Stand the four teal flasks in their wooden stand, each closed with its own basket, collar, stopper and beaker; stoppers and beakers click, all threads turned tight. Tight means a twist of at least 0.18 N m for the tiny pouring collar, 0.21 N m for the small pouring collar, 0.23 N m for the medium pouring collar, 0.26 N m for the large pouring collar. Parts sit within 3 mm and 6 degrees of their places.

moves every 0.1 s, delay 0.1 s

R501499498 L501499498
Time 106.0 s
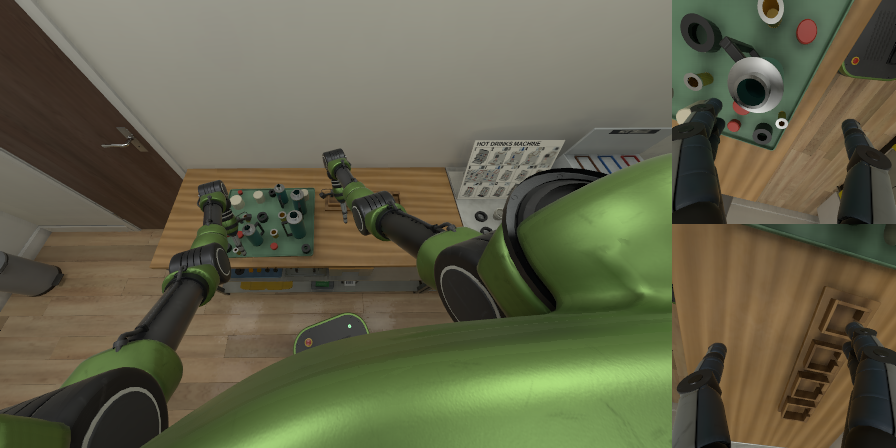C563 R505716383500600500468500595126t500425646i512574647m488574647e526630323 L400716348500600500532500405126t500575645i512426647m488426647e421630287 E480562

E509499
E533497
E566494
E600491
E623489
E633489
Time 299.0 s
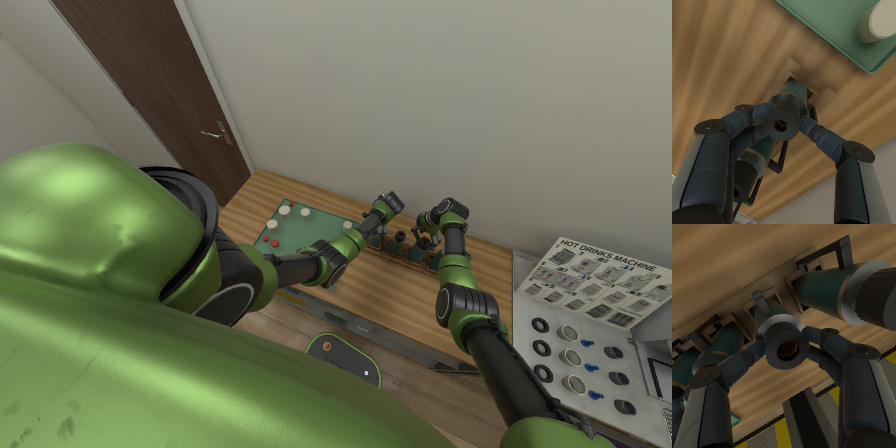C558 R592711357515597482565476428037t500474644i512527646m488528646e570633273 L548719376501598483493517598025t500522644i512478646m488481646e491644306 E531558

L499500499500501500500
hold
R501500499500502499500t500518495i500483495 L500500499500502500500
R501500499500507499500 L500500500500508500500
R501500499500513499500 L500500500500514500500
R501500499500515499500 L500500500500516500500
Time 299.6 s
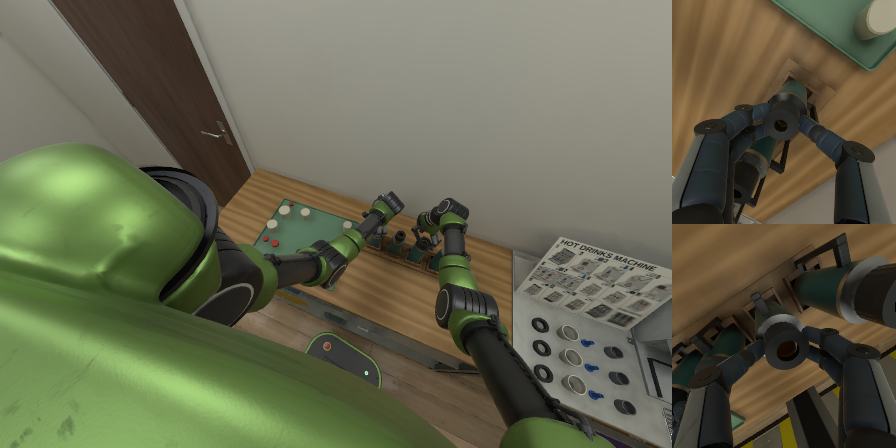C558 R592711357514597482562477425037t500473644i512527646m488528646e570634272 L548719377500598483498517598025t500522644i512478646m488481645e491644306 E531558

R501500499500514499500 L499500499500514500500t500483494i500518494
R501500499500509499500 L499500499500509499500
hold
hold
R500501498499501499500
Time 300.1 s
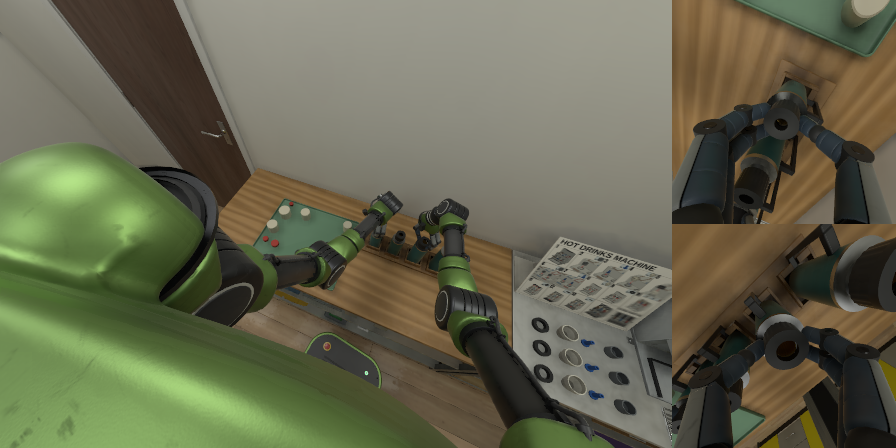C558 R593711357512597480550477416037t500473644i512527646m488527646e570634272 L548719377498598483512517598025t500522644i512478646m488482645e490644306 E531558

hold
hold
R501500498499507499500 L499500499500506500500
R501500498499513499500 L499500499500511500500
R501501499500516499500 L499500499500513500500i500519493m500511497
R501501499500514499500 L499500499500512500500
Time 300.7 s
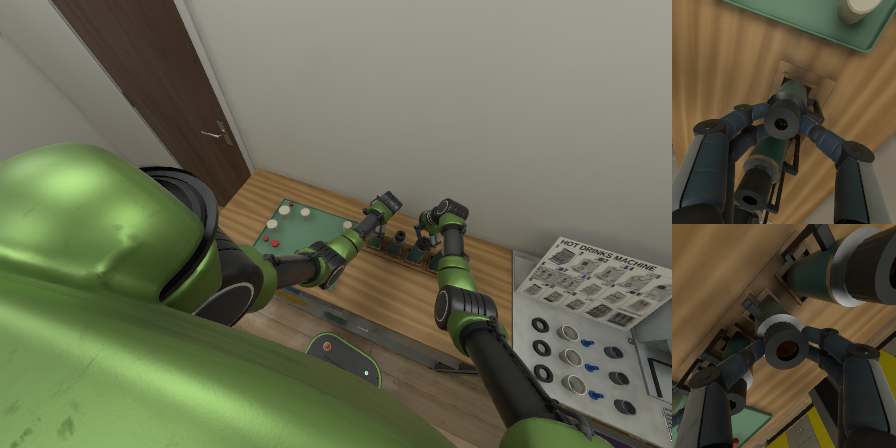C558 R593710357510597478542476412037t500473644i512527646m488527646e570634272 L548719377497598483518517597025t500522644i512477646m488483645e490645305 E531558

R501500498500509499500
R501500498499505499500
hold
hold
hold
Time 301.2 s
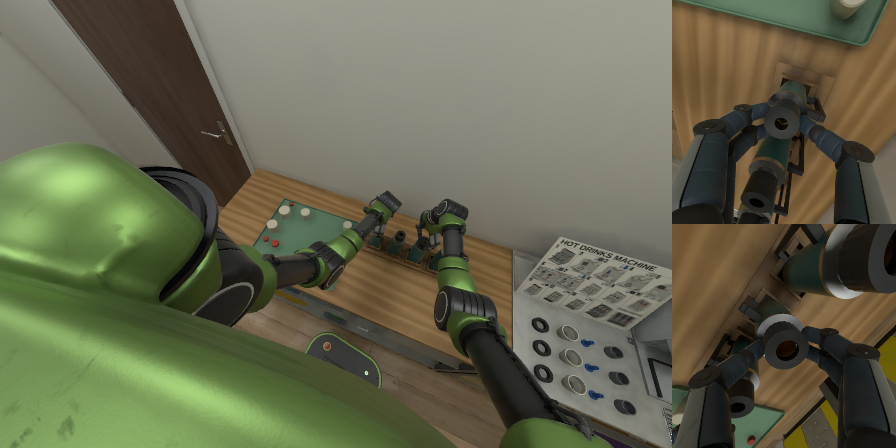C558 R593710357507597478533477409037t500473644i512527646m488527646e570634272 L548719377496598483525517595024t500522644i512477646m488483645e489645305 E531558

R500500498499500499500t500514496i500487496m500487496 L498500498500501500500t500487496i500515495m500507498
R500499498499498499500t500505499i500496499m500495499 L498499498500499500500t500496499i500505499m500502500
R500499498499493499500t500499500i500501500m500501500 L498499498500494500500t500501500i500499500m500499500
R500499498500486499500t500498500i500502500m500502500 L498499498500486500500t500502500i500498500m500498500
R499500497500467499500t500497500i500503500m500503500 L498500498500469500500t500503500i500497500m500497500
R498500496500448499500t500496500i500504500m500504500 L498500498500451500500t500504500i500496500m500496500
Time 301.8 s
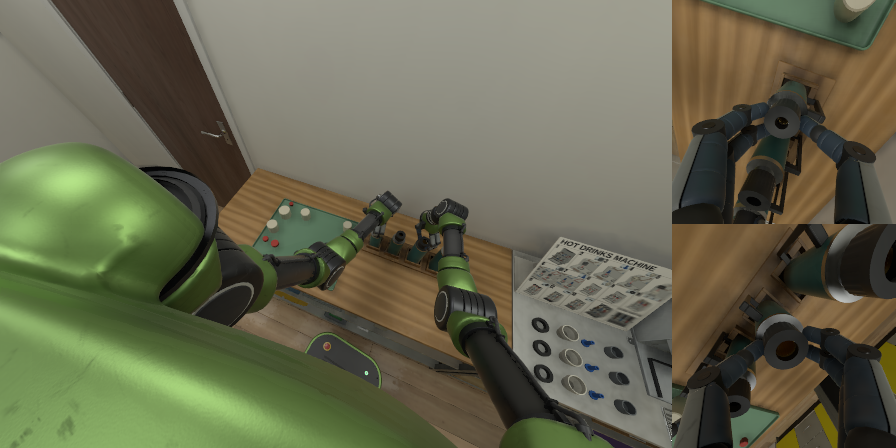C558 R593710357510597478540476412040t500471644i512529647m488529647e569634272 L548719376497599483517517597028t500524644i512476647m488482646e489645305 E531558

R497499496500435500500t500486501i500512500m500512500 L498499499500439500500t500514500i500488500m500482500
R497500496499430500500t500480501i500515500m500515500 L498498499500435500500t500520500i500486500m500479500
R498500496499428500500t500481500 L498498499500434500500t500515501m500483501
R498498497500428501500t500490500 L498499498500433501500t500506501
R499498496499429501500t500499500 L499499498500433501500
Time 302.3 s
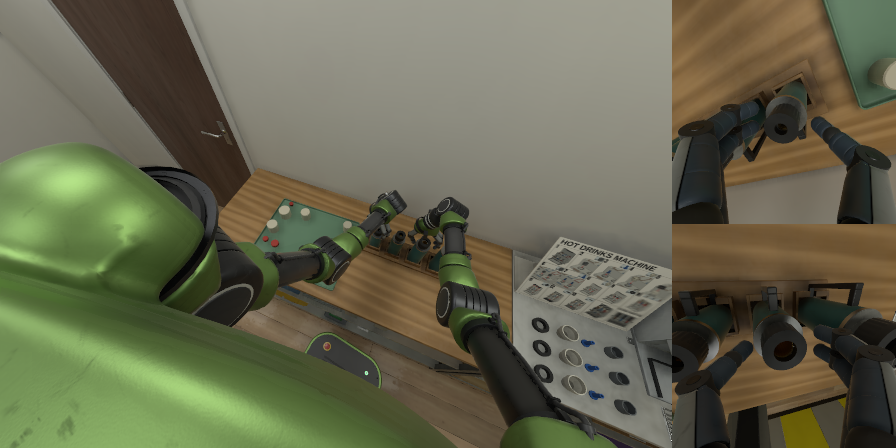C558 R593711356525597497596475488075t500451645i512543647m488543647e571631274 L547719376513598487431518570064t500543645i512462647m488461646e495640309 E531558

R499498496499429501500t500503500 L499498498500434501500
R500498497499429500500 L499498497500434501500
R500499496500429500500t500502500 L499498497500434500500
R501499497500429500500 L499499497500433500500
R501499497499429500500 L499499497499433500500
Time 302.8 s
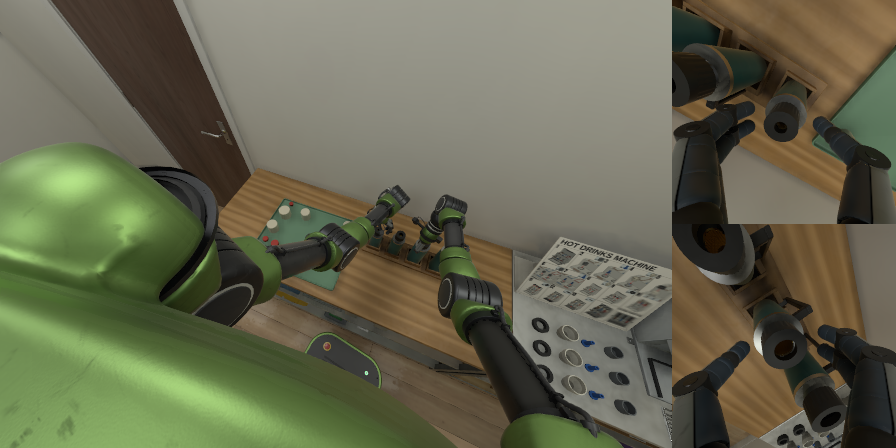C558 R593710355516597519564475572075t500453645i512545646m488545647e571629277 L547719375518598502402518489064t500541646i512460647m488460647e499635314 E531558

R501498498499429500500 L500498497499433500500
R501498498499429500500 L500498497499434500500
R501499498500429500500 L500499498500434500500
R501497498500433499500 L500499498500434500500
R501489498500453499500 L501499498500433500500
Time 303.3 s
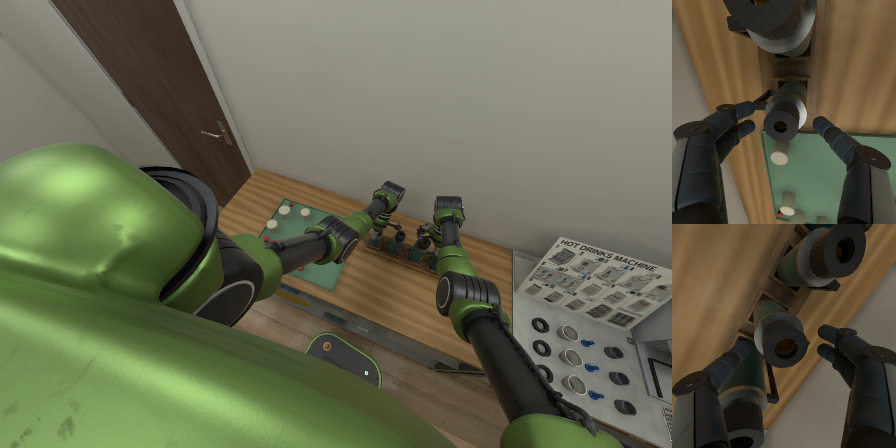C558 R593710355491597523467475591074t500453645i512545646m488545647e570628278 L548719375508598516457518412064t500541646i512460647m488460647e498633318 E531558

R500478498500473499500 L501497498499437500500
R502468498500478497500 L500489498499455499500
R507462496500469495500 L500479499500475499500
R519460492499456494500 L502470498500480499500
R532462486498446494500 L506463497499473500500
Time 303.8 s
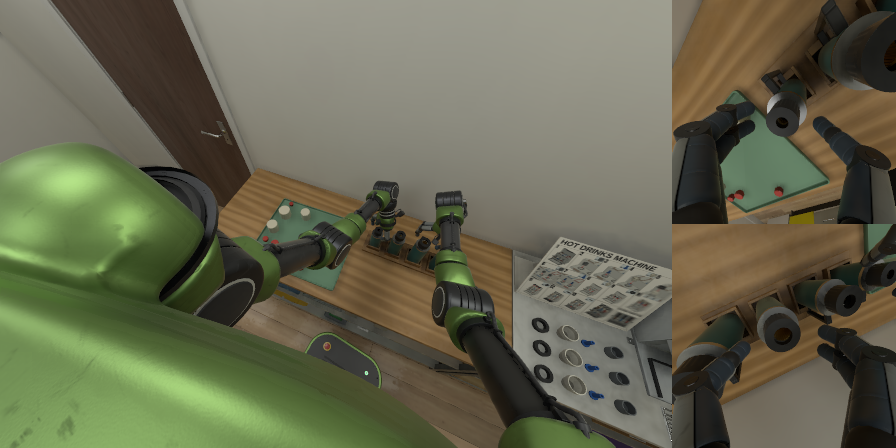C558 R595699355483598514418478553074t500453645i512545646m488545647e568635272 L548715375494598516535517408064t500541646i512460647m488460647e493638315 E531558

R545470481498442495500 L518461492499459501500
R551480479498442497500 L531461487500450502500
R547493480498448499500 L544469481501445503500
R537503484498458500500 L549479479502445504500
R522510490499473500500 L544492481503452504500
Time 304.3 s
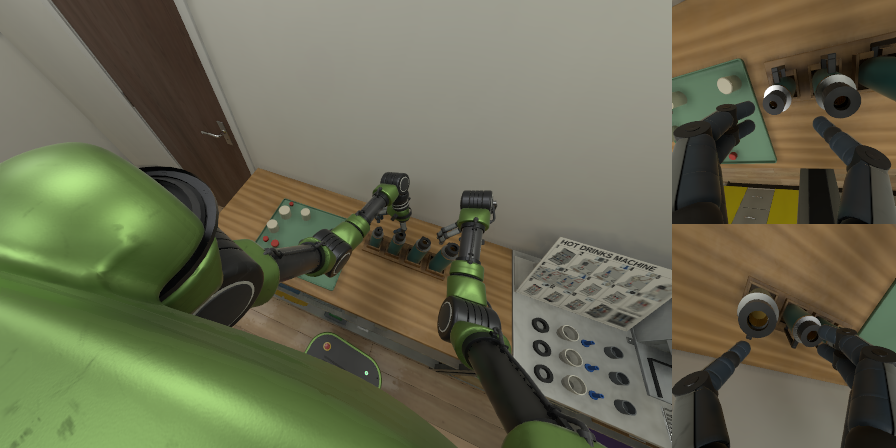C558 R613690347483598496404483476074t500453645i512545646m488545647e574639264 L559700371482598509584519449064t500541646i512460647m488460647e497639311 E531558

R509512495500486500500 L534502485503461503500
R501509498 L519509491502475502500
L507511495501487501500
R498501499 L500509499
hold
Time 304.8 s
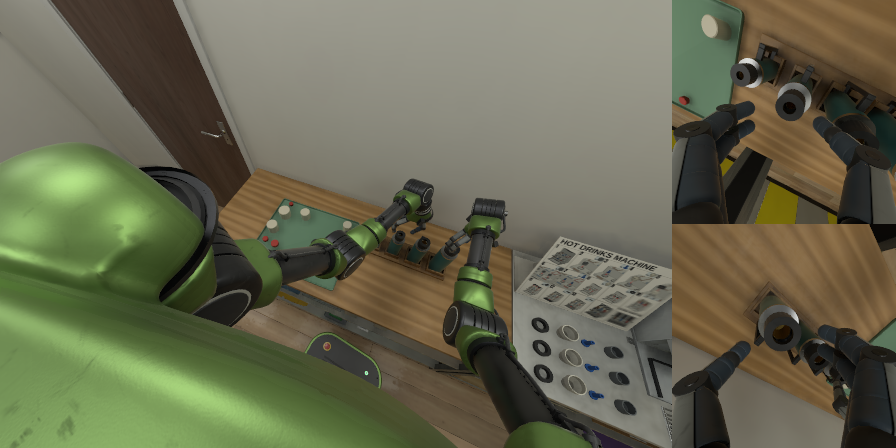C558 R617694345484598493410482460074t500453645i512545646m488545647e574639263 L570701366476597502597525491064t500541646i512460647m488460647e502636309 E531558

hold
L499500499
R499499499500499500500
hold
hold
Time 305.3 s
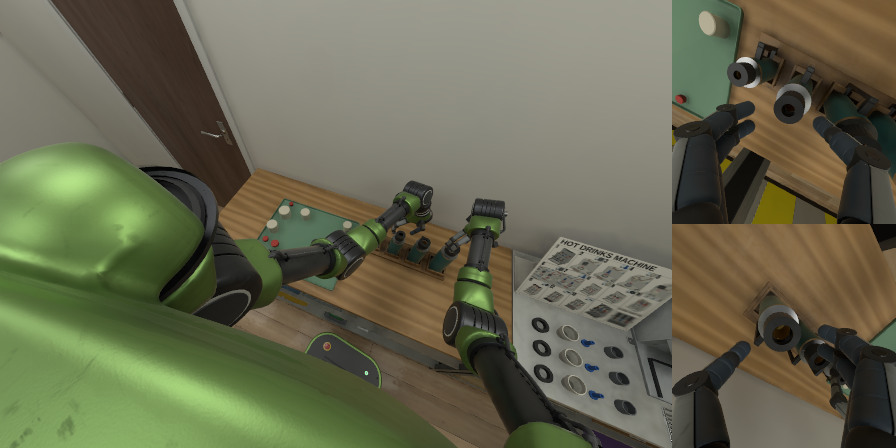C558 R617694345484598493410482459074t500453645i512545646m488545647e574639263 L570702366476597502597524491064t500541646i512460647m488460647e502637309 E531558

hold
hold
R499502499t500505500i500496500m500496500 L499501499t500496500i500504500m500504500
R499505499t500513500i500488500m500488500 L499504499t500488500i500512500m500512500
R499511499i500488500 L499510500t500488500
R499515499t500512500i500488500m500488500 L499516500t500488500i500512500m500512500
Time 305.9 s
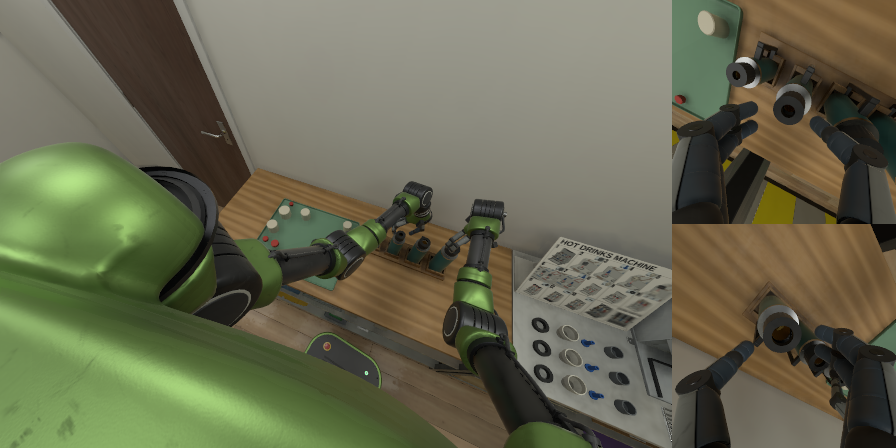C558 R617696346484598493411482459057t500463645i512537647m488537647e574639263 L570704366476597502597524491047t500533646i512468647m488468647e502636309 E531558

R499518499t500503500i500498500m500498500 L498519499t500497499i500502499m500503499
R499518499t500510498i500493499m500493499 L499519499t500490497i500508498m500508498
R499515499t500501500i500499500m500499500 L499515499t500498500i500501500m500501500
R499511499t500508499i500493499m500493499 L499511499t500491498i500506499m500507499
R499507499t500506499i500493499m500493499 Lt500486496i500511498m500512497
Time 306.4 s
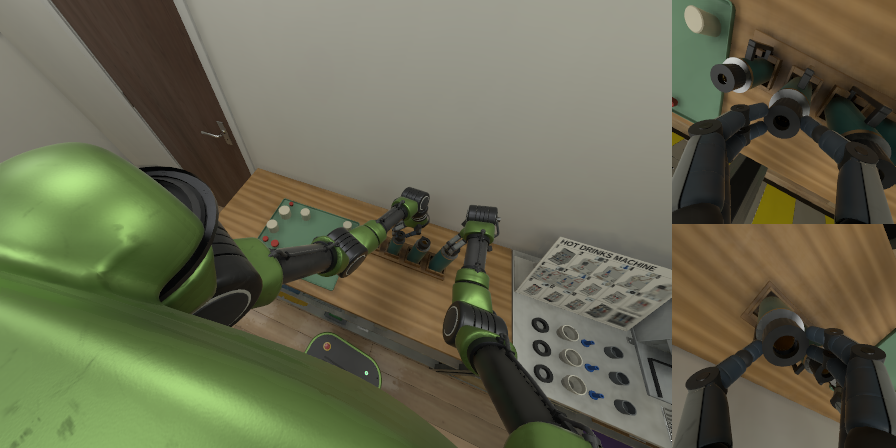C558 R617702346484598493411482459045t500470645i512532646m488532646e574639263 L571711366476597502597524491035t500526645i512474646m488474646e503635310 E531558

Rt500508499i500492499m500491499 Lt500480493i500516496m500518495
Rt500509498i500491498m500490498 L498502499
R499502500500502500500i500490498m500489498 L498502499500501500500m500518495
R500502499500510500500t500510498 L498503498500509500500
R500503498500522500500t500511497i500489498m500488498 L498503498500521500500
R499503497500540500500 L497503497500539501500
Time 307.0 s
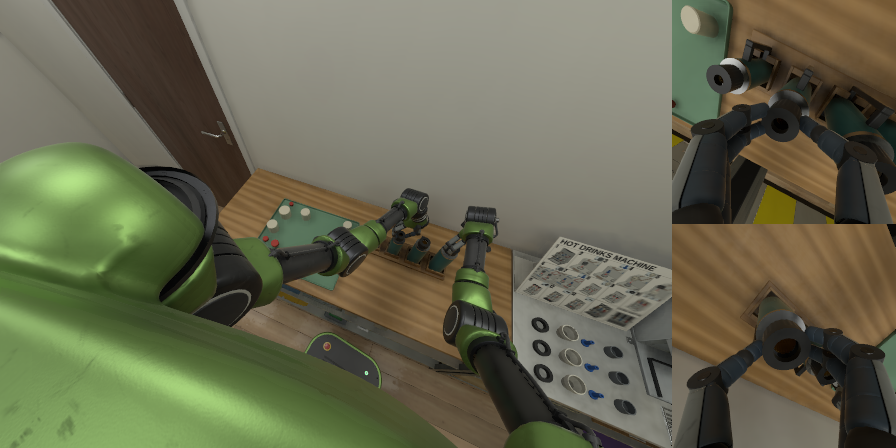C558 R617703346484598493409482462042t500471645i512530646m488531646e575639264 L571712367476597503596524489031t500523644i512476646m488475646e504635311 E531558

R499503497499555500500t500512497i500488498m500487498 L497503496500554501500
R499503498499566500500 L496504496500564500500
R499503498499570500500t500514496i500486497m500485497 L496504497500568500500
R499503497499571499500 L495503498499569500500
R499503497499570499500t500515496i500485497m500484496 L495503498499569501500
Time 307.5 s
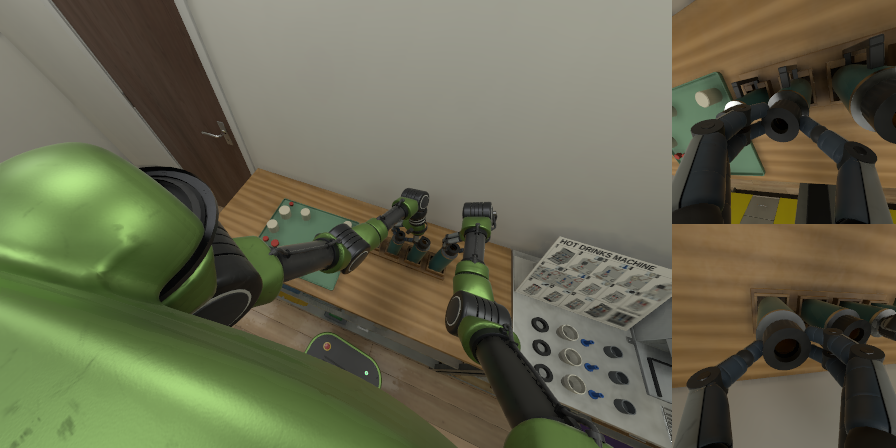C558 R617704346483598507409481537042t500472644i512530646m488531646e576635270 L571712366485597520562525425031t500523644i512476646m488475646e505633313 E531558

R498503497499570500500 L495503499499568501500
R498503498499570501500t500517496i500484497m500482496 L495504499500568501500
R498503498499571501500 L495503500500569501500
R498503499499571501500t500518495i500483496m500481496 L496504500500569501500
R498503499499571501500 L496503501500569502500
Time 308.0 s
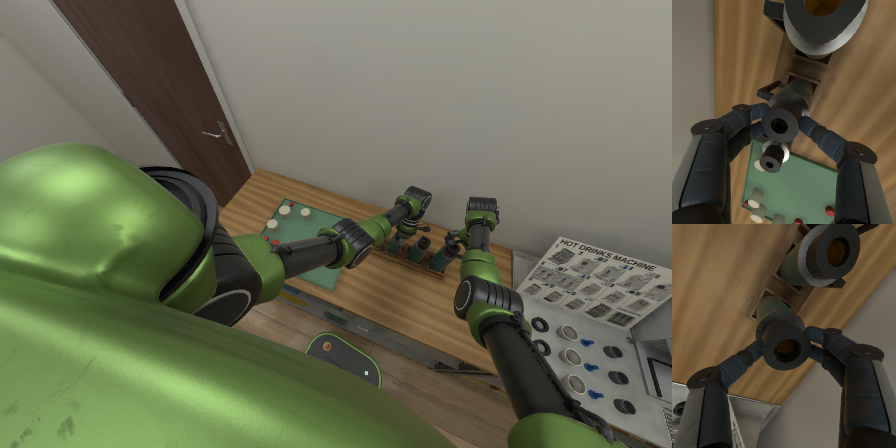C558 R617704346500598518497482598041t500472644i512530646m488531646e582626277 L570712367512597522459525412031t500523644i512476646m488475646e509629315 E531558

R499503499499570501500t500517495i500484496m500483496 L497503501500569501500
R499503499500570501500 L497503502500569501500
R499503500500571501500t500516496i500485497 L498504502500569501500
R499503500501571501500m500484496 L498504502501569501500
R500503500501571501500 L499504501501569501500
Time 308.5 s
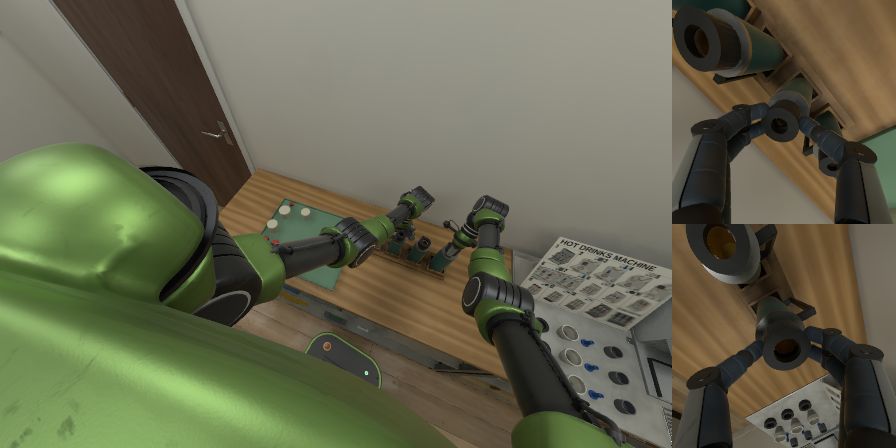C558 R617704346515598511578482560041t500472644i512530646m488531646e584626276 L570712367525597504405525480031t500523644i512476646m488475646e510628314 E531558

R500503500501571501500i500486497 L500503501501568500500
R500503500500571501500 L501503501501568500500
R501503500500571500500 L501504501501569500500
R501503500500569500500 L501504501501568500500t500483495i500515495
R501503500501560500500 L501504500501559500500
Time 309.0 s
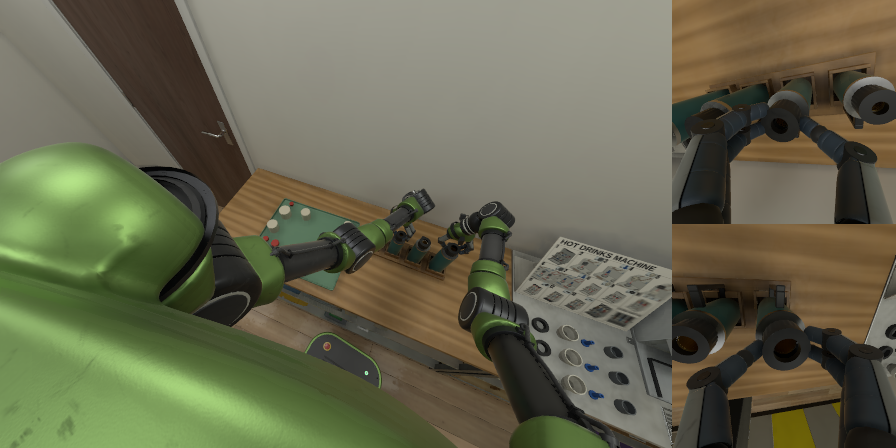C558 R617704346515598491586482452041t500472644i512530646m488531646e582634267 L570712367515597480442525577031t500523644i512476646m488475646e507632311 E531558

R501503499501549500500 L501503499501548500500
R501503499501531500500 L501503499501530500500
hold
Rt500515496i500487497m500485497
hold
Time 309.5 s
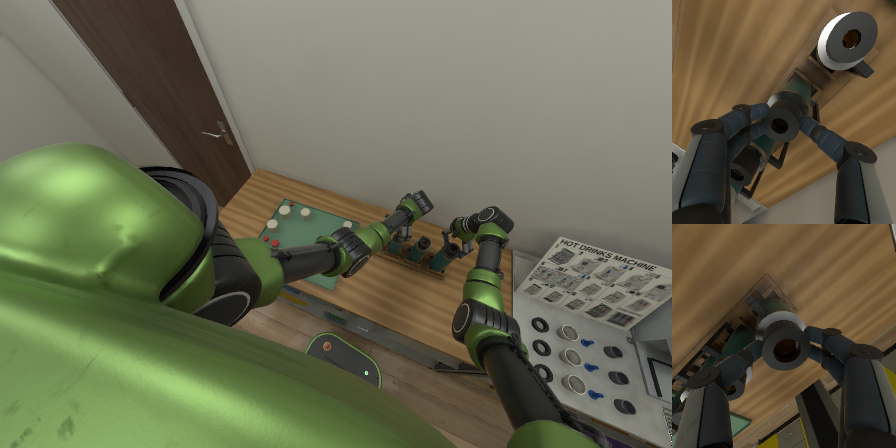C558 R617704347508599485549483414041t500472644i512529646m488530646e580637264 L570712368502597476489524597031t500523644i512476646m488475646e506634310 E531558

hold
R500502498500499499500t500508499i500493499m500493499 L498503497499499500500t500491498i500508498m500509498
R499501498500497499500t500501500i500500501m500499500 L498502497499497500500t500500499i500501500m500501500
R499501498500492500500t500499500i500502500m500501500 L497502497499493500500t500501500i500499500m500499500
R499501497500484500500t500497500i500503500m500503500 L498502497500485500500t500503500i500497500m500497500
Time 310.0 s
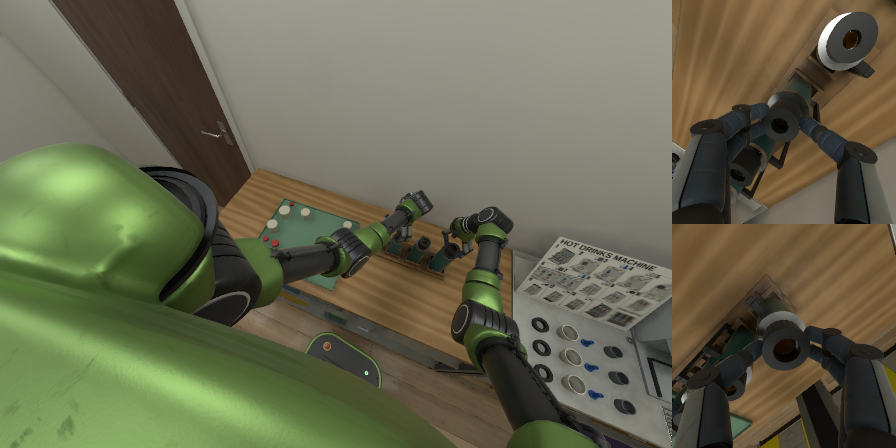C558 R617704346509599485550483415043t500471645i512530647m488531647e579638264 L570712367503597476488524596033t500525644i512476646m488474646e506634310 E531558

R499501497500466500500t500496500i500504500m500504500 L497501497500467500500t500503500i500497500m500497500
R498500496500448500500i500503500 L497500497500449500500t500502500
R498498497500436500500t500497500m500502500 L497498497500437500500
R498498497500431500500 L497498497500432500500
R498498497500430500500 L497499497500431501500
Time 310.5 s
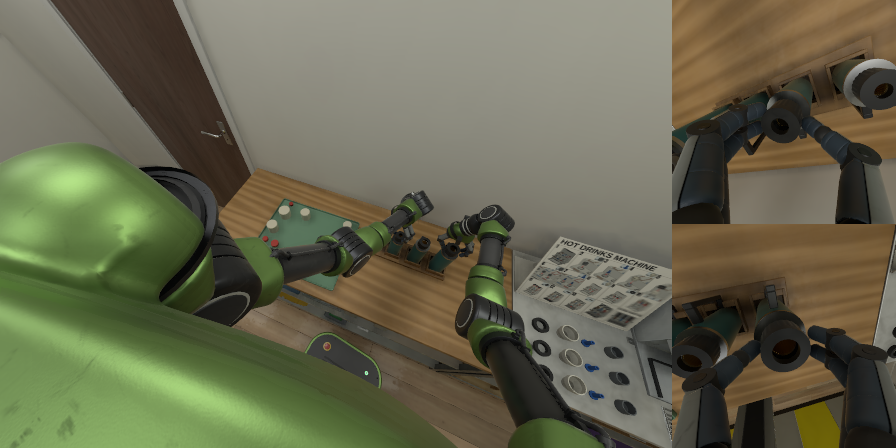C558 R616705345517598493591482462051t500466645i512534647m488535646e581635266 L569713366517597482434525571039t500528644i512473646m488471646e506633310 E531558

R498499497499429500500 L497499498500431501500
R499499497499430500500 L498499497500432501500
R500499498499430501500 L498499497500432500500
R500498497499430501500 L499498497500431500500
R499498497499429500500i500501500 L499499497499431500500
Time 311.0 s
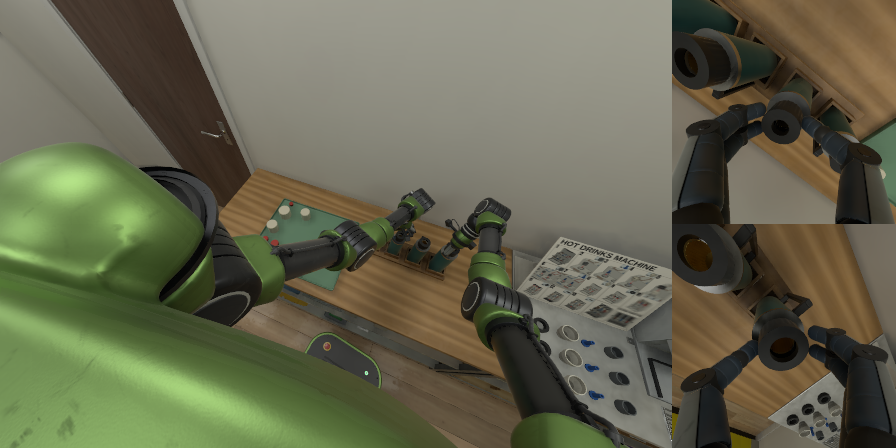C558 R617705345514598511577482561052t500465645i512534647m488535646e583628273 L569713366524597506405525479039t500528644i512473646m488471646e508630312 E531558

R499498497500429500500 L499498497499431500500t500501501i500499500
R500499498500429500500 L500499497499431500500
R500499499499430500500t500499501 L500499498500431500500
R500499499499430499500 L501499498500431500500i500499500
R500499499500430499500 L501499498500431500500t500501500m500499500
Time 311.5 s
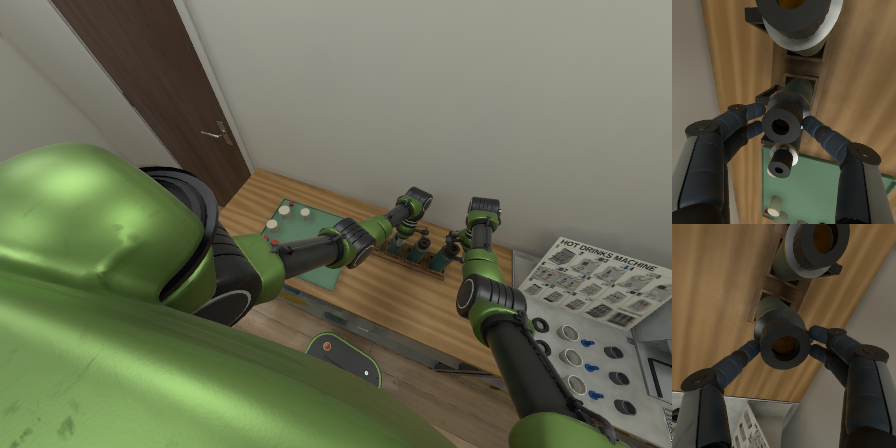C558 R617705345496598518484482597053t500465645i512535647m488535646e581627275 L569713366507597524471525408041t500529645i512472646m488471646e508629314 E531558

R500499499500429499500t500499500 L501499499500431499500t500502500i500498500
R500499500500429499500 L501499499500432499500
R500499500500429499500 L500499500500432499500
R500499500500430499500 L500499501500432499500
R500499500500432499500 L500499501500433499500
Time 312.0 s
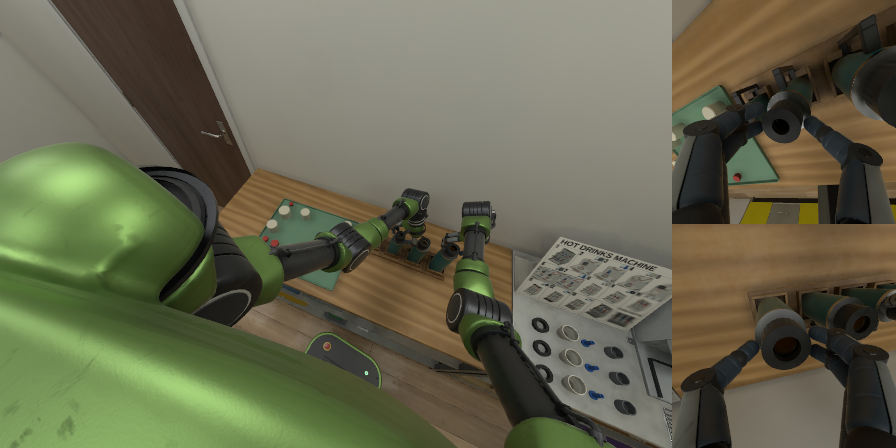C558 R617704345483598506407482532054t500464645i512535647m488535646e576634269 L570713366483597519565525428044t500531645i512470646m488470646e505632312 E531558

R500499500500440499500 L501499501500441499500
R500499500501452499500 L500499500500453499500
R500499500501470500500 L500499499500471499500t500501501i500500501
hold
L499499499500496500500
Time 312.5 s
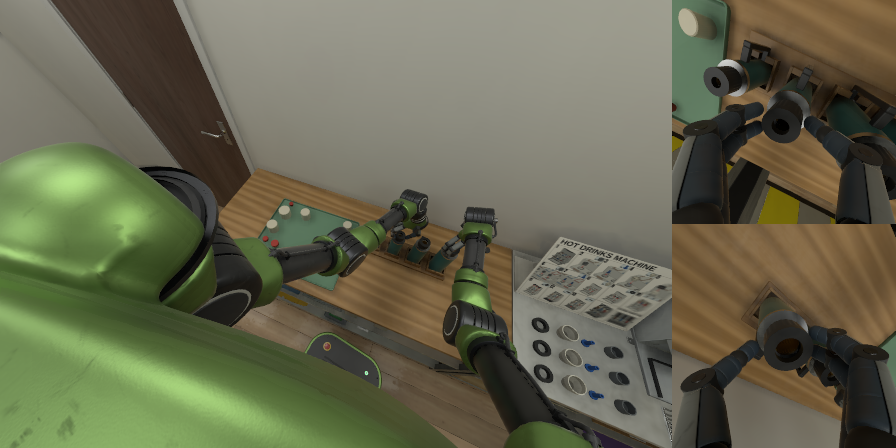C558 R617704346484598493410483461054t500464645i512535647m488535646e574639264 L570713366476597502597524490044t500531645i512470646m488470646e503635310 E531558

hold
hold
Rt500504500i500496500m500496500 Lt500495500i500505500m500504500
Rt500505500i500495500m500495500 Lm500505500
R498498499i500495500 Lt500494500i500506500
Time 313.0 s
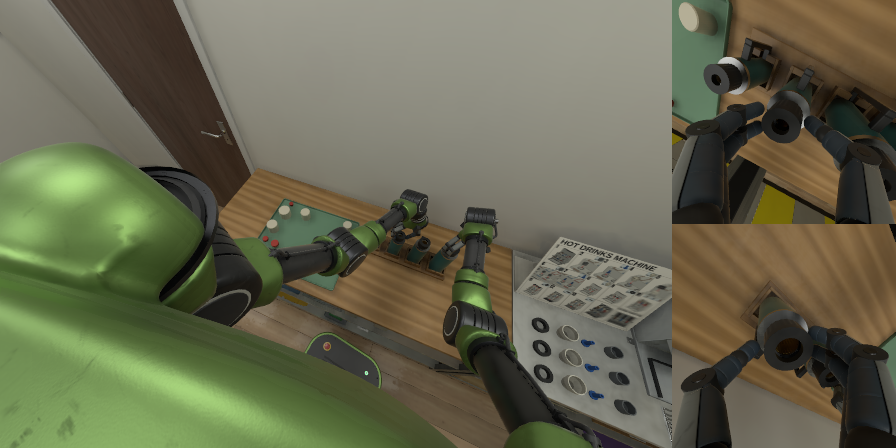C558 R617704346484598493410482459052t500465645i512534647m488534647e574639263 L570713366476597502597524491041t500530646i512472647m488471646e503635310 E531558

Rt500505500i500495500m500501500 L498498499t500495500i500504500m500505500
R498499499t500504499i500497499m500497499 Lt500494498i500504499m500503499
Rt500512497i500491498m500491498 L498499499t500486495i500510497m500509498
Rt500519494i500485496m500484496 Lt500479492i500516495m500514496
Rt500519494i500484496m500484497 Lm500514496
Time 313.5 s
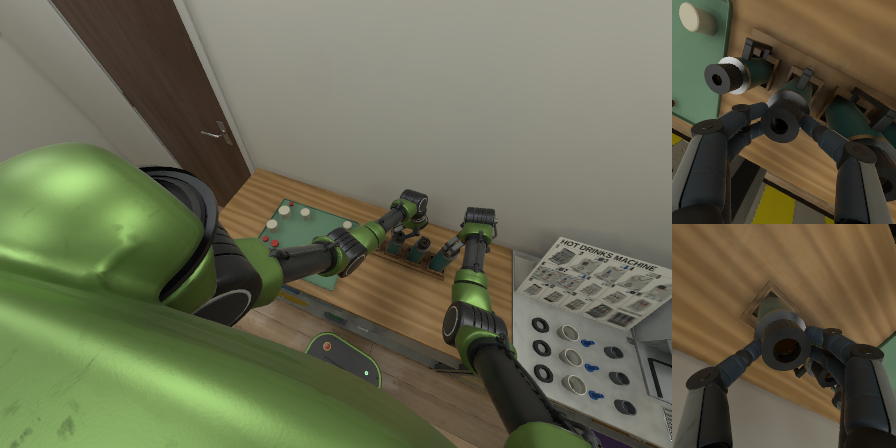C558 R617704345484598493410482459043t500470645i512530646m488531646e574639263 L570713366476597502597524491033t500525645i512475647m488475646e503635310 E531558

Rt500520494i500482495m500483496 Lt500480493i500518494m500516495
Lt500480493
R499498499500501500500 L499498499501501500500m500516495
R499499498500509500500t500519495i500483496m500485497 L499499498501509500500
R499499498500521500500 L499499498500520500500t500483494i500516495m500514496
